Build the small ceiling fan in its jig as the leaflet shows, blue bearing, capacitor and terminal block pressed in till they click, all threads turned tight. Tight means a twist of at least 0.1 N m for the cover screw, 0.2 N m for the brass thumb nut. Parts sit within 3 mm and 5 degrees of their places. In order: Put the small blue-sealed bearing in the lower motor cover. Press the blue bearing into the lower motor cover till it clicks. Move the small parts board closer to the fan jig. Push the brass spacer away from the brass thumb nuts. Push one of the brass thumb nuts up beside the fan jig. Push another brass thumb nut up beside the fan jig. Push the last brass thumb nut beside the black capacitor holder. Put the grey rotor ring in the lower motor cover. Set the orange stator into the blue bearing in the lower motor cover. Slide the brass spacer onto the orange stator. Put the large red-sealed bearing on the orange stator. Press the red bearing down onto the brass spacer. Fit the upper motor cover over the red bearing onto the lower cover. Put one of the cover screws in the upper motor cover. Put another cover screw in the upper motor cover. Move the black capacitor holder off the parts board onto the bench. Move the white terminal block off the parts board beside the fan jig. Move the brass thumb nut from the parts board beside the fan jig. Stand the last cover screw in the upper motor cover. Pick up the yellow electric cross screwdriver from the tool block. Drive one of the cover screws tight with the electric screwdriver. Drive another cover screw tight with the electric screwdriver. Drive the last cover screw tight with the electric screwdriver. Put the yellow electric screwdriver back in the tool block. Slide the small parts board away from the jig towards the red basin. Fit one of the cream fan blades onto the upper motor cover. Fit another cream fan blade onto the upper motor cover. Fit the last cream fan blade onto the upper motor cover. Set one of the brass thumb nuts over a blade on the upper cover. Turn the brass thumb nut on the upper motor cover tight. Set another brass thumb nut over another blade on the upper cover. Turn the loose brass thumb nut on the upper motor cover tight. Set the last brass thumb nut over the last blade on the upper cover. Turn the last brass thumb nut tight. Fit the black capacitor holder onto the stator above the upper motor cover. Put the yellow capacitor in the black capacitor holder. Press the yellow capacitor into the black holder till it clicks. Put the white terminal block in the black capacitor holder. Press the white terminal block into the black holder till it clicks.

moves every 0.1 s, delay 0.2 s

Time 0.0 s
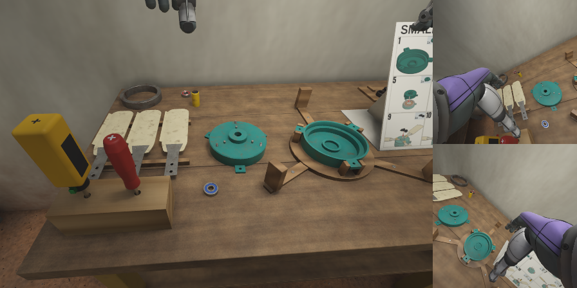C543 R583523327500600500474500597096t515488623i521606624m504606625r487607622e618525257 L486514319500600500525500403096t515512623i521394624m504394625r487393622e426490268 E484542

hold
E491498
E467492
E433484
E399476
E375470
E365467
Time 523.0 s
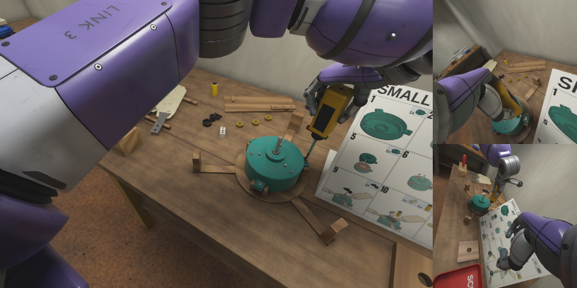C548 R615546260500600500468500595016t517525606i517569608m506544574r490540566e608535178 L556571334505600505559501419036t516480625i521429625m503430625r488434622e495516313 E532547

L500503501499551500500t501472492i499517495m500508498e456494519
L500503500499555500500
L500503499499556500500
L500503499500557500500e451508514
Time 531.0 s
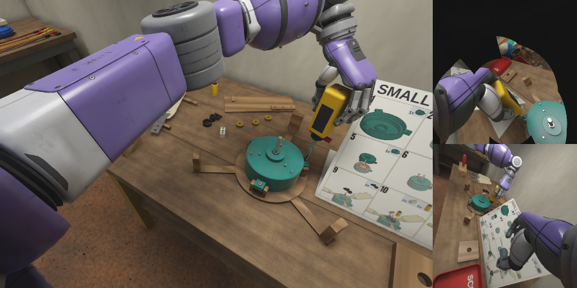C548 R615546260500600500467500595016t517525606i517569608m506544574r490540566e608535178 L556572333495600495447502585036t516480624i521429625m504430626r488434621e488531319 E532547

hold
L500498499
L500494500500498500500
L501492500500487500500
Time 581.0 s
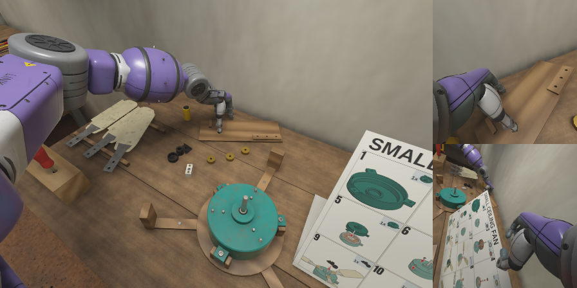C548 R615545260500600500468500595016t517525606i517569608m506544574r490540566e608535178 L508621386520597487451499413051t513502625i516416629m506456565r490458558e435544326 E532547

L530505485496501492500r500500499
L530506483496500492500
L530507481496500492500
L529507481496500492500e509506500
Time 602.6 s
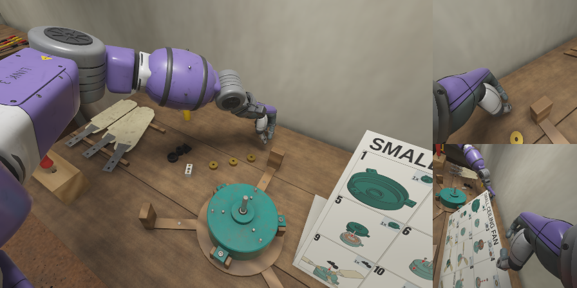C548 R615545260500600500467500595016t517525606i517569608m506544574r490540566e608535178 L534614355520596481429501430003t515467624i516440625m506456574r490460566e439542327 E532547

L490514480501509502500e493503498
L496517492500504501500
L498516499
L497511503
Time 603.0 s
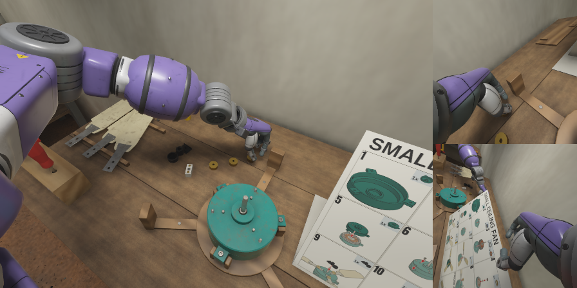C548 R615545260500600500467500595016t517525606i517569608m506544574r490540566e608535178 L527617343513598483417501445005t515468624i516439625m506456574r490460566e433541326 E532547

L495506506
L494503509
L491502514501500501500
L488502518502500502500t497501500
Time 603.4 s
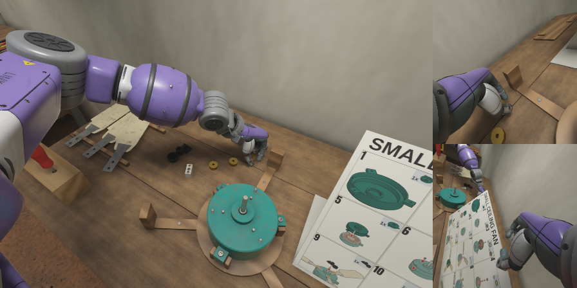C548 R615545260500600500467500595016t517525606i517569608m506544574r490540566e608535178 L525622343512598482416501446005t517467624i516439625m506456574r490460566e433543326 E532547

L487502520502500502500
L486502520502500501500t496501500
L486502520502500501500
L485502521503500502500i499499500e498496500
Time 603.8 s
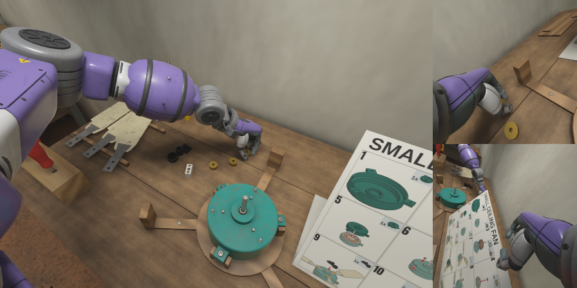C548 R615545260500600500467500595016t517525606i517569608m506544574r490540566e608535178 L522622350511598484416500446004t517467624i516439625m506456574r490460566e432542325 E532547

L488502517t496502501
L490500513502499502500
L495493506
L498483502
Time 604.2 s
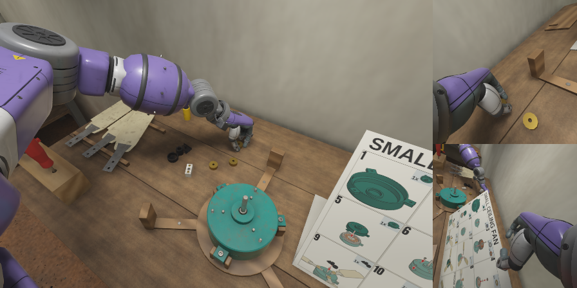C548 R615545260500600500468500595016t517525606i517569608m506544574r490540566e608535178 L517622357509599487416501446004t515467624i515439625m506456574r490460566e431541325 E532547

L500469500502499501500t501500500
L497463500503497502500t502499499
L491468502503491502500
L485480502501485503500e487487495
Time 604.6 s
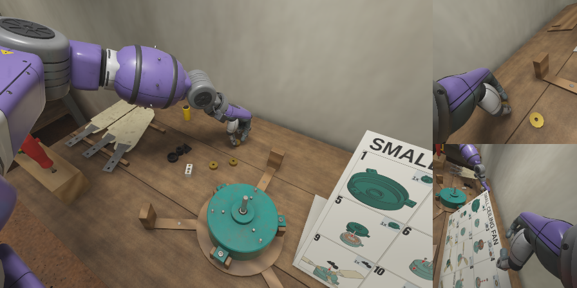C548 R615545260500600500468500595016t517525606i517569608m506544574r490540566e608535178 L515615359507599489417500445006t513469625i515439625m506456574r490460566e428538325 E532547

L482488503501481503500t501500500
L481492504502481502500
L481494503502480502500
L482494503501481502500
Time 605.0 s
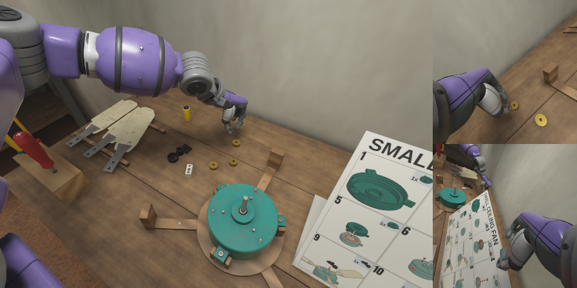C548 R615546260500600500467500595016t517525606i517569608m506544574r490540566e608535178 L510606360505600493428499431005t514468624i515439625m506456574r490460566e423533323 E532547

L481494503501480503500
L481494503501480503500
L482494502501481502500
L483494502501483502500
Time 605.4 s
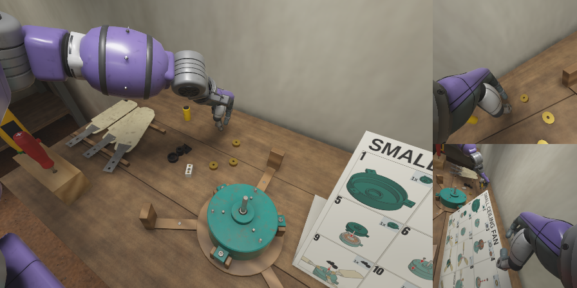C548 R615546260500600500467500595016t517525606i517569608m506544574r490540566e608535178 L502603362504600497450499413005t515468624i515439625m506456574r490460566e418533321 E532547

L487495502501487502500
L491497502501490502500
hold
L499500500
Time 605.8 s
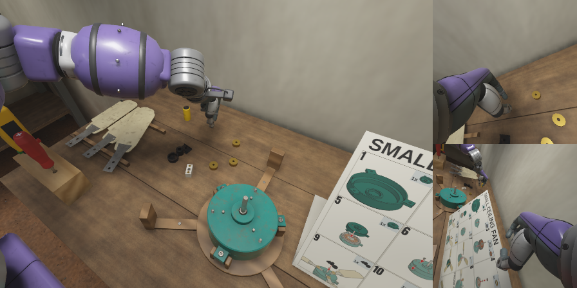C548 R615546260500600500467500595016t517525606i517569608m506544574r490540566e608535178 L495601363502600499473500404005t515468624i515439625m506456574r490460566e416533320 E532547

hold
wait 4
B496500500
B484500500
B468500500
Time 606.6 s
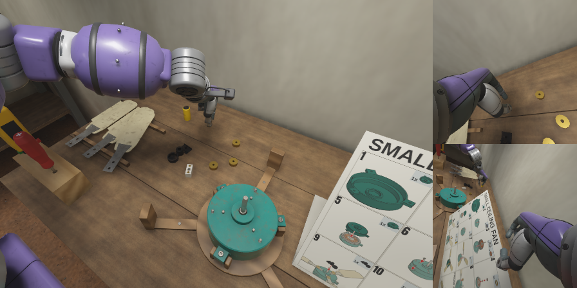C548 R615546260500600500467500595016t517525606i517569608m506544574r490540566e608535178 L494600363501600500477500403005t515468624i515439625m506456574r490460566e417533320 E532547

B454500501
R497497495 B446500501
B446500500
B452500500
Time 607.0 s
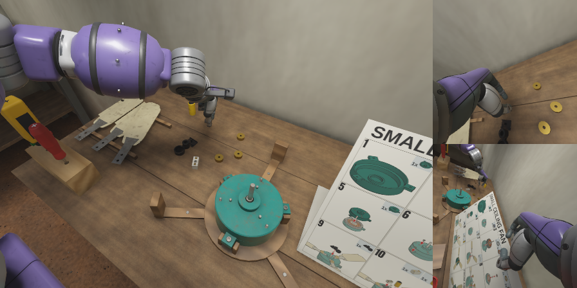C548 R615546260500600500467500595016t517525606i517569608m506544574r490540566e608535178 L494601363500600500477500403005t515468624i515439625m506456574r490460566e416533320 E532547

B465500500
B482500500
hold
hold
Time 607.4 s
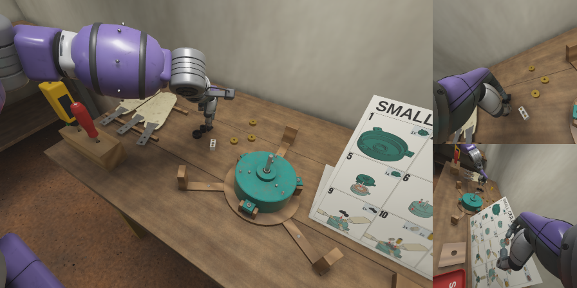C548 R615545260500600501468500595016t517525606i517569608m506544574r490540566e609535179 L494600364501600500477500403005t515468624i515439625m506456574r490460566e417533321 E532547

hold
hold
hold
hold
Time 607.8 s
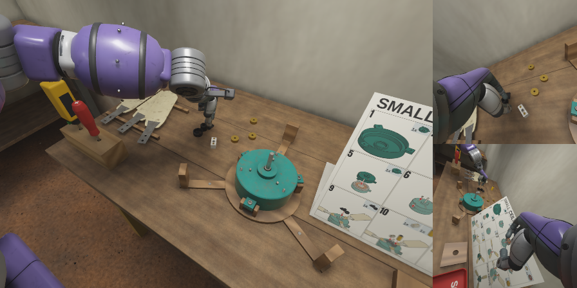C548 R615546260500600500467500595016t517525606i517569608m506544574r490540566e608535177 L494601363500600500477500403005t515468624i515439625m506456574r490460566e416533319 E532547

hold
E502500
E513500
E525499
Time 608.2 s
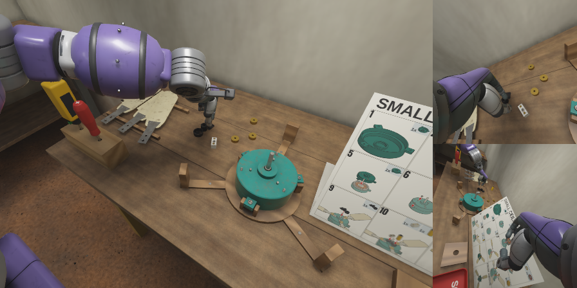C548 R615546260500600500467500595016t517525606i517569608m506544574r490540566e608535178 L494600363500600500477500403005t515468624i515439625m506456574r490460566e417533320 E532547

E528499
hold
hold
hold
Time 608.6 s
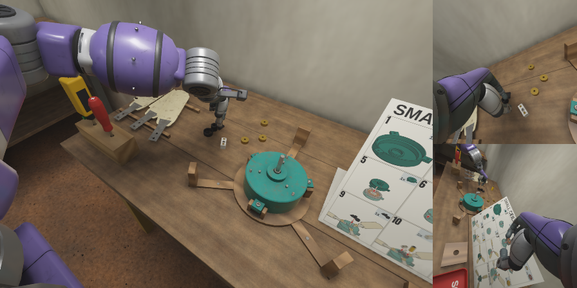C548 R617546251500600500474500597016t517525606i517569608m506544574r490540566e604535170 L504600363500600500470500405005t515468624i515439625m506456574r490460566e424533326 E536547

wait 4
Lt500501501i500498501
Lt500511502i500489502m500502509r500501505
Lt500523502i501474502m498489532r499498526
Lt500536499i502469500m497458547r497471550
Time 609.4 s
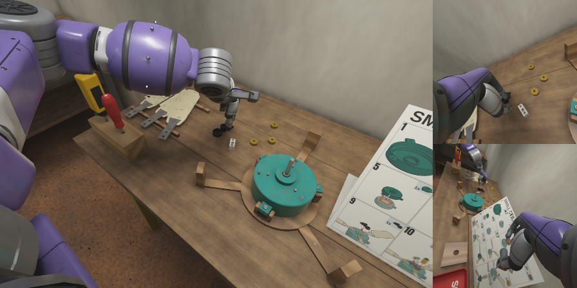C548 R618546247500600500478500598016t517525606i517569608m506544574r490540566e602535166 L508600363500600500467500406006t515468624i515438626m506456574r490460566e427533328 E538547

Lt501531498i505473498m497444539r496443548
Li505483498m500456518r498443527
Lt500511498i503490498m501478502r500460505
Li501493498m501487499r501485498
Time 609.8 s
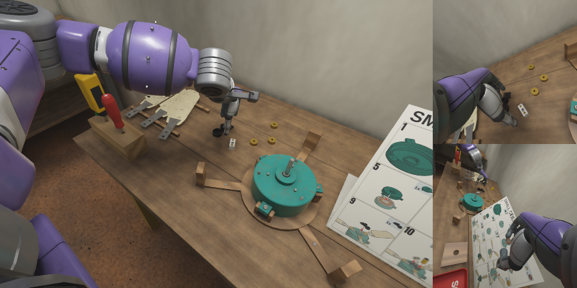C548 R618546247500600500478500598016t517525606i517569608m506544574r490540566e602535166 L508600363500600500467500406073t515501625i518406627m503421623r487435617e427533328 E538547

Lr501492499
Lr500496499
L498501502500498500500t500494501i500509501m500508500r500504500
L495501505500495500500t500491501m500512500r500511500
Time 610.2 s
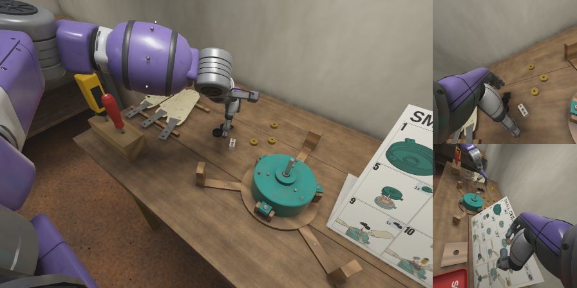C548 R618546247500600500478500598016t517525606i517569608m506544574r490540566e602535166 L508600363500600500467500406096t515512623i521395624m504395625r488396622e427533328 E538547

L491503510501490500500t500492501
L486504515502485499500t500494500i500504500r500504500
L480506520502479499500t500494501i500504501m500501500r500502500
L475506525502474499500t500498500i500501500
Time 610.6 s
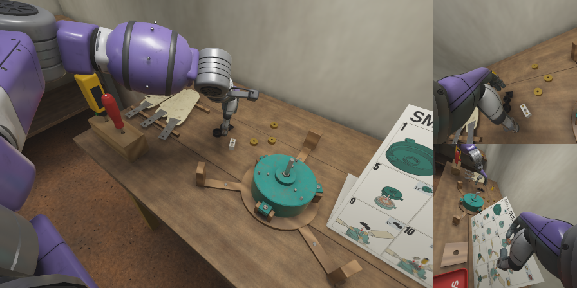C548 R618546247500600500478500598016t517525606i517569608m506544574r490540566e602535166 L506601365501600500474501404085t515504624i521403625m504405625r488403622e427533328 E538547

L472508529502470499500
L470508532503467499500e511502504
L468509533503465499500
L468509533503465499500
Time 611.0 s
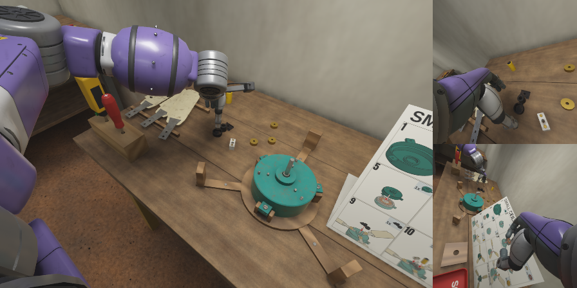C548 R618546247500600500478500598016t517525606i517569608m506544574r490540566e602535166 L497604375502600503509503400079t515500625i521406625m504406625r488405622e428535328 E538547

L468510533503465500500
L468509533503466500500
L470508531503468499500e525507506
L471508530503469499500e528507505
